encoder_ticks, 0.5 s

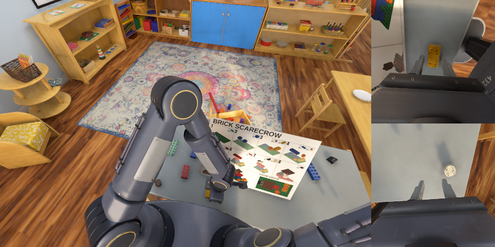R joints 45 36 -32 89 18 41 -76, 235 -631 59, 0 0 -100, -9 -100 0, 45. L joints -38 60 13 118 -57 31 13, 257 -67 40, 0 1 -100, -100 0 0, 45. Torso joints 501. Base. Camera 46 12 769, 61 13 -78, 20 -98 0
2561,2461,1679,3063,2249,2513,1185,45,1611,2734,2198,3391,1399,2398,2194,45,501,0,0,2048

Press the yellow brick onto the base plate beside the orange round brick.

2559,2459,1678,3065,2248,2512,1187,45,1599,2756,2181,3385,1384,2377,2211,45,501,0,0,2048
